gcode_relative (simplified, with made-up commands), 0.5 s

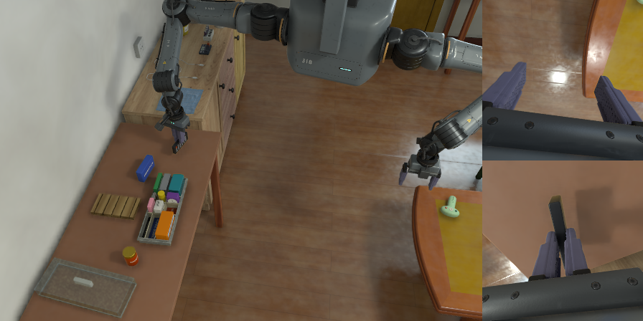R 289 -516 745, 0 0 -100, -9 -100 0, 13. L 187 399 746, 0 0 -100, -14 99 0, 94. Base. Camera 1331 202 1974, -62 -26 -74, -37 93 -2

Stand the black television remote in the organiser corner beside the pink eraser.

T1 G91 G1 X32.3 Y-73.3 Z50.7 A0.1 B0.1 C-7.7 S9.3
